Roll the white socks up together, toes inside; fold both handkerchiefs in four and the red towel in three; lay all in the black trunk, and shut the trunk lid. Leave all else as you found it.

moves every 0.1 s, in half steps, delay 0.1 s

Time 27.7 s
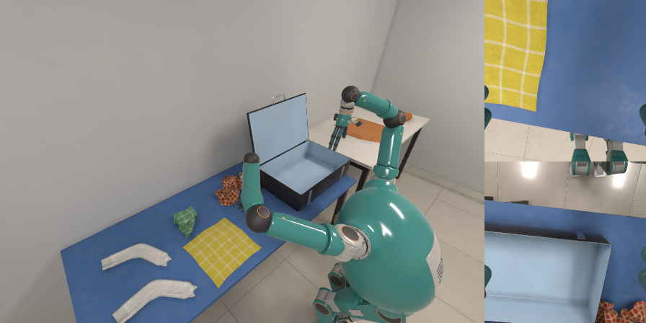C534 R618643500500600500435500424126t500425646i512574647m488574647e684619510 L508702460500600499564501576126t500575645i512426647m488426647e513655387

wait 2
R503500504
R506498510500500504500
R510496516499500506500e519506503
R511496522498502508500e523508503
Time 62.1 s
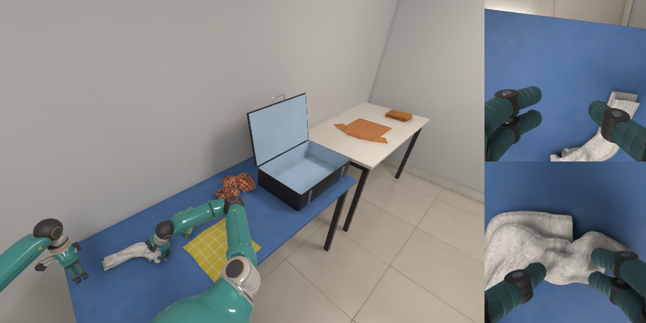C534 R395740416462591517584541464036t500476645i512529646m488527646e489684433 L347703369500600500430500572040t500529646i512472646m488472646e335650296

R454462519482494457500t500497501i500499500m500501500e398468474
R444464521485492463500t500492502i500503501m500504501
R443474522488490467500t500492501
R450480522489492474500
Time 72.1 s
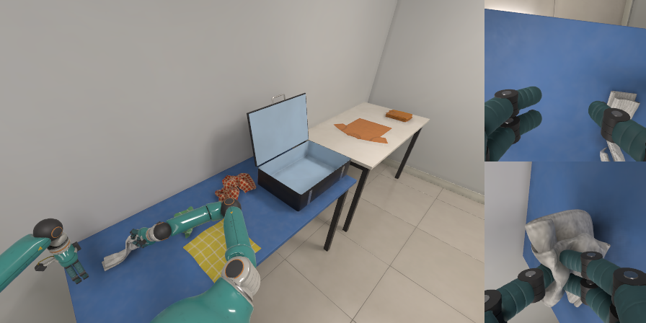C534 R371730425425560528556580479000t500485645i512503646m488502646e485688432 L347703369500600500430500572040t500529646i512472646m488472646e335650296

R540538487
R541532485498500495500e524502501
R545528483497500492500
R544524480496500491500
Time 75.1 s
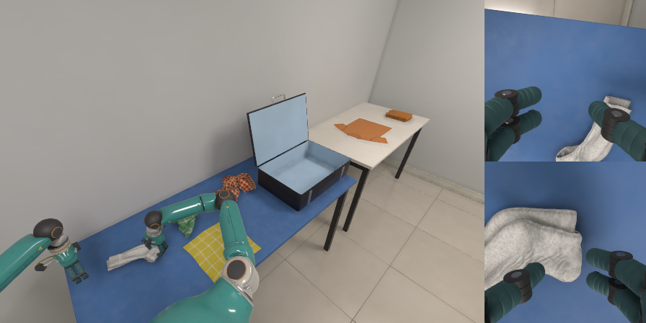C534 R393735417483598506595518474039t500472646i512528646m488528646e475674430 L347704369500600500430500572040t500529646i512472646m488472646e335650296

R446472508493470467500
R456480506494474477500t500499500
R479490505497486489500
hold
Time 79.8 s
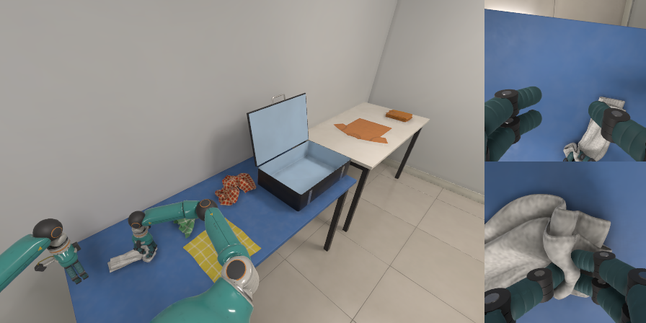C534 R381746418486599498599514498002t500493645i512512645m488511646e461682425 L347704369500600500430500572040t500529646i512472646m488472646e335650296

R475476496497474553500m500474487
R478478495495480554500
R484480496494488555500
R485482499493494557500e574530514
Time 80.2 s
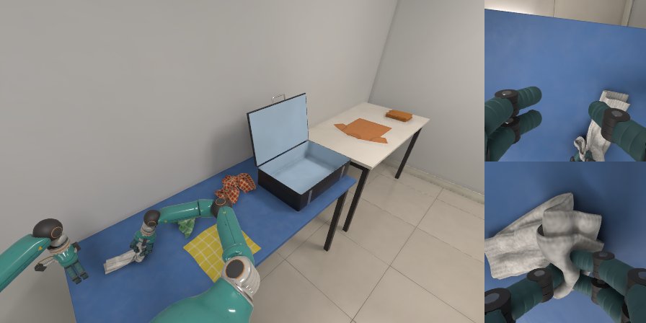C534 R375740417446584491582555514001t500493645i512511645m488511646e480687431 L347703369500600500430500572040t500529646i512472646m488472646e335650296

R486482497490496558500
R488484498488498557500
R494494499490500549500
R504504500493500539500
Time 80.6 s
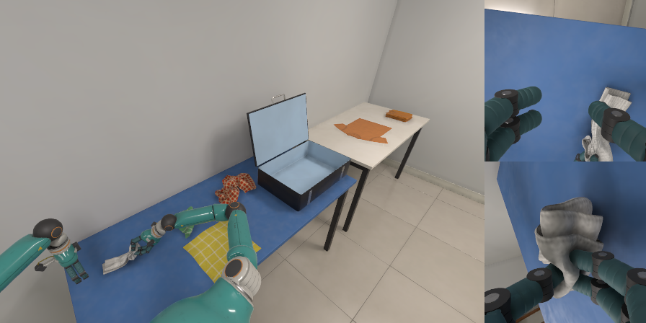C534 R372737417418555485554583510001t500493645i512511644m488511646e493696432 L347704369500600500430500572040t500529646i512472646m488472646e335650296

R523514503495500522500
R537520506499500506500
R547522509502500492500
R552524509503500481500
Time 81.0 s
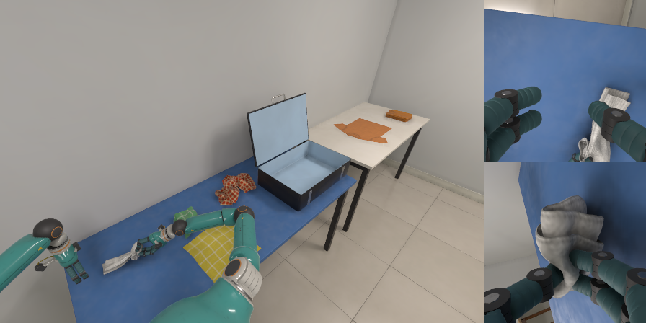C534 R377739418414548484547588509001t500493645i512511644m488511646e500699431 L347703369500600500430500572040t500529646i512472646m488472646e335650296

R553526512505500473500
R547526509505500473500
R529518506502500483500
hold
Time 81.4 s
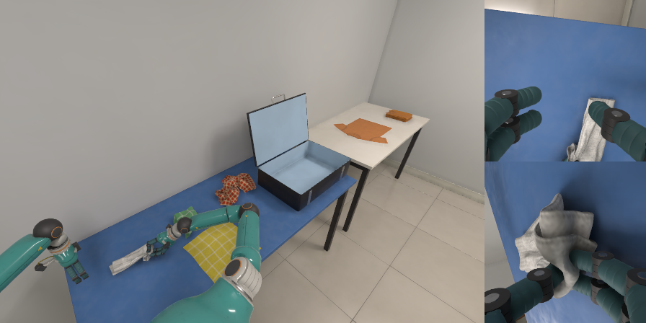C534 R388745420424563486562578511001t500493645i512511644m488511646e506695432 L347703369500600500430500572040t500529646i512472646m488472646e335650296

hold
R500500500501500498500
hold
hold
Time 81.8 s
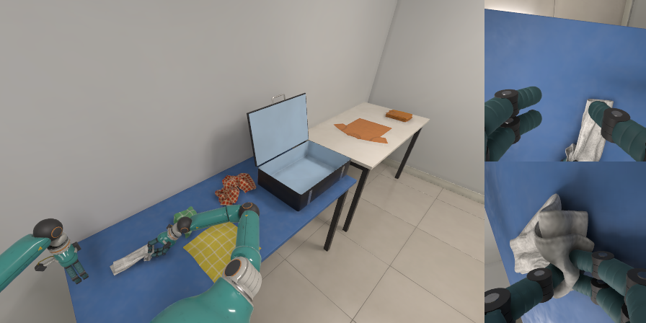C534 R388745420424564486563577512001t500493645i512511644m488511646e506694432 L347704369500600500430500572040t500529646i512472646m488472646e335650296

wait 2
Rt500524485i500484493m500480491
Rt500507495i500495498m500493497
Rt500492500i500505501m500505500
Rt500489501i500508502m500508501
Rt500489501i500508502m500509501
Rm500505501
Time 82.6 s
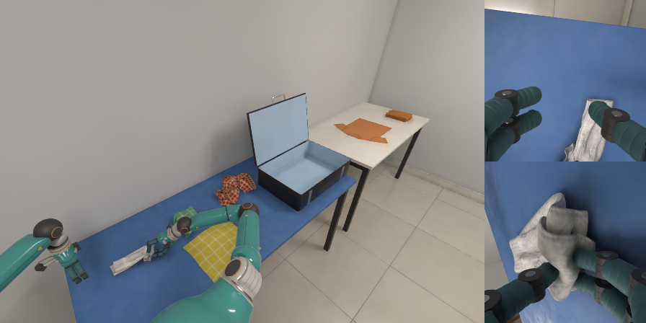C534 R388745420424564486563577512018t500482645i512517646m488517646e506694432 L347704369500600500430500572040t500529646i512472646m488472646e335650296

Rt500498500i500502500m500501500
Rt500498500i500503500m500503500
R508494502502500483500t500494500i500507500m500506500
R519484503506500463500m500506500
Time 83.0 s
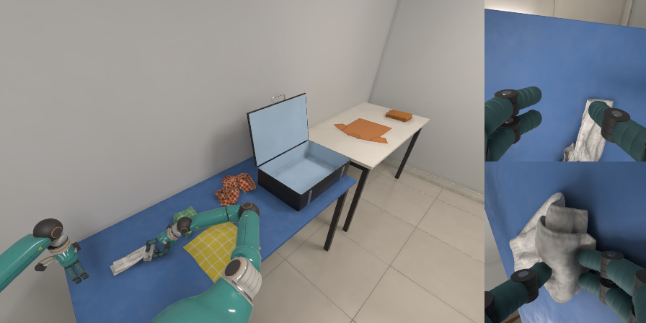C534 R389745420428568487567574512026t500478646i512521646m488521647e505693432 L347704369500600500430500572040t500529646i512472646m488472646e335650296

R516472504509500453500i500504500e452446506
R508470502510500451500e435446504
R496464500510498451500
R486460497510496451500t500498500i500503500m500503500
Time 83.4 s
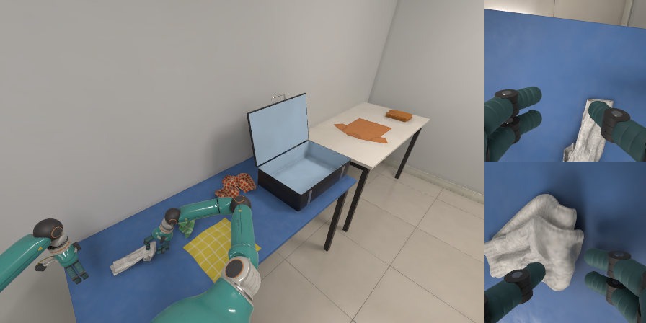C534 R392741421452587491586549516034t500474646i512525646m488525647e496685433 L347704369500600500430500572040t500529646i512472646m488472646e335650296

R475456496511494454500t500489500i500511500m500511500
R469460495512490455500t500483500i500518500m500518500
R462462496511484456500
R460464495510480460500i500509500m500509500
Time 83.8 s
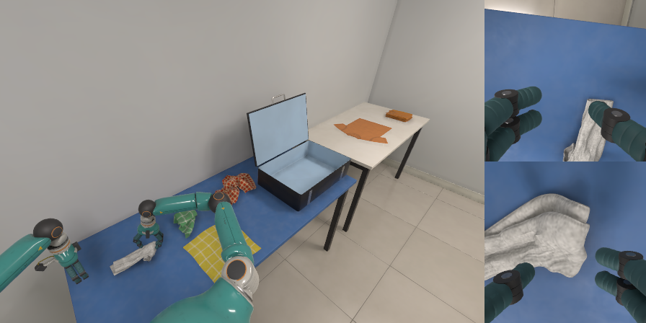C534 R387732420484599497596516524059t500461646i512537647m488537647e474676429 L347703369500600500430500572040t500529646i512472646m488472646e335650296

R473476495507484474500
R489490499
Rt500499500
hold
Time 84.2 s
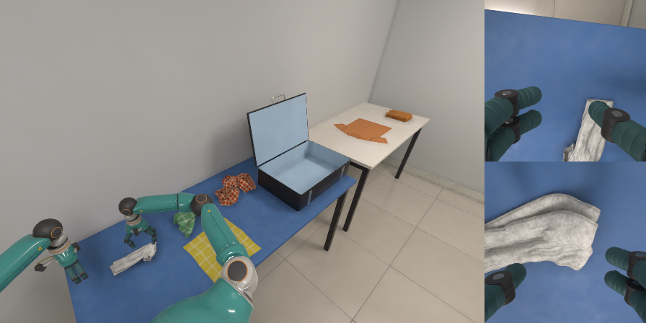C534 R383728420499600500594501533069t500457646i512543647m488543647e457672422 L347703369500600500430500572040t500529646i512472646m488472646e335650296

hold
hold
R500524500501502498500t500494500i500506500m500506500
R501548503501506498500
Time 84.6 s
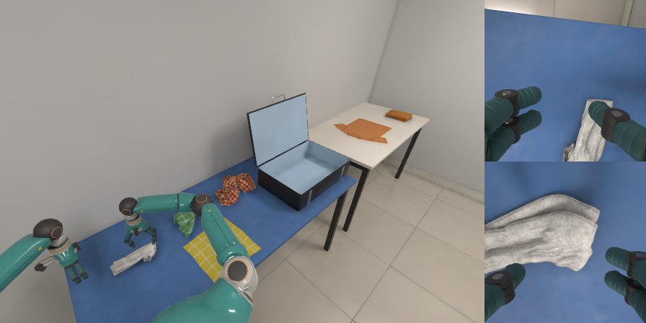C534 R383729420499600500594501533070t500456646i512543647m488543647e457672422 L347704369500600500430500572040t500529646i512472646m488472646e335650296

R501558503500506500500
R501552503
R500546500
R500544500
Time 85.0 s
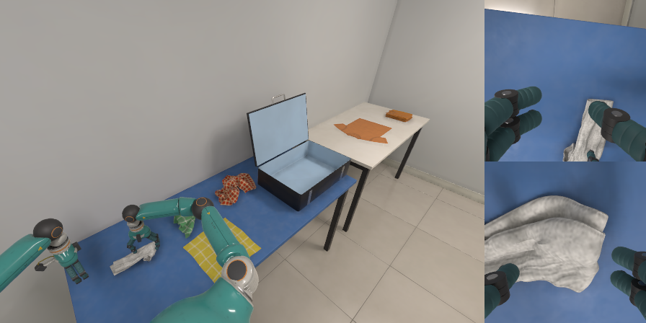C534 R383740420500600500595500530081t500451646i512548647m488548647e457677423 L347704369500600500430500572040t500529646i512472646m488472646e335650296

R499544502
R500540500
R500524500
hold
